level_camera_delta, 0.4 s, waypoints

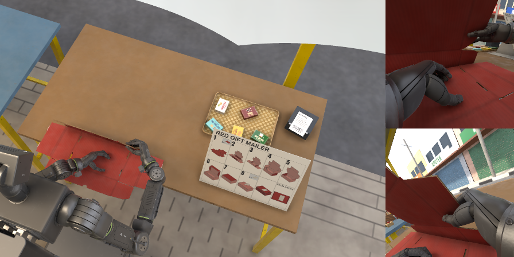R -221 1603 727, -90 26 35, 28 -28 92, 0, tips 13 32 104, 19 43 106, 4 45 105, -11 47 102, -22 44 92. L -338 1715 680, 72 68 -10, -35 24 -90, 47, tips 17 -11 105, 17 -70 105, 4 -71 105, -9 -71 102, -22 -73 91. Base. Camera 2533, 4 89 45, 100 -4 0

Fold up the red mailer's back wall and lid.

R487517467530502483500t500511496i498492497m500497498r500500500l501498499 L500505501500500501501t496501499i500500500m500501500r498501500l499500500
